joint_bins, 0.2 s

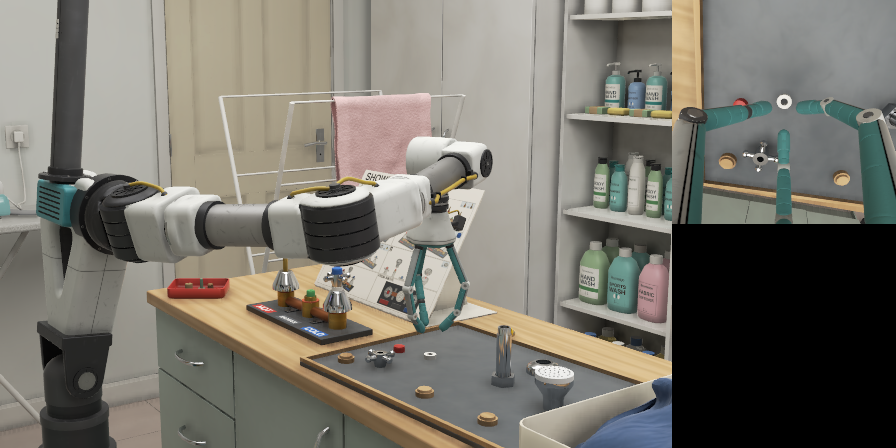R joints 111 73 -96 95 -85 98 -48, 506 -405 952, 0 0 -100, -34 -94 0, 32, tips 0 -23 200, 19 11 199, -20 11 199. Torso joints 272. Base. Camera -575 -1607 1430, 58 79 -18, 81 -59 -1

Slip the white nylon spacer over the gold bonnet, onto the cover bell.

126 128 128 129 127 126 128 48 128 128 128 128 128 128 128 128 128 128 128 128 128
